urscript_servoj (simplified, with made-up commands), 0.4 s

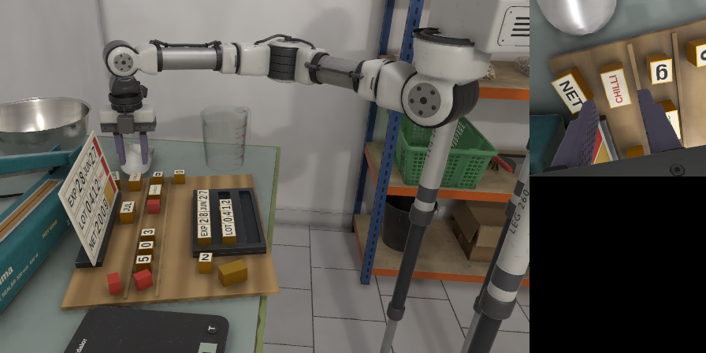R joints 56 89 -86 73 89 -94 -73, 823 -208 84, -1 2 -100, -100 2 1, 38. Torso joints 657. Base. Camera 669 707 521, -14 -87 -47, -99 14 3
servoj([0.9798, 1.5484, -1.4995, 1.2661, 1.5470, -1.6346, -1.2688])
rq_move(167)
set_torso([0.657])
set_base([0.000, 0.000, 0.0000])

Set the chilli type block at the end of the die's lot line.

servoj([0.9810, 1.5214, -1.5125, 1.2676, 1.5182, -1.6091, -1.2692])
